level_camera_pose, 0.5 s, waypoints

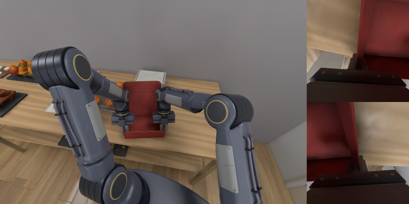R 56 636 340, 2 91 -42, 100 0 4, 9. L -153 635 332, 1 92 -40, 100 1 4, 9. Base. Camera 1527, 0 75 66, 100 0 0
R514659335502591458600500504009 L462659333501592460600501504009 B500500500

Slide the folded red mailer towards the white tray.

R512659335502591459600500505026 L461659333502592460600500505026
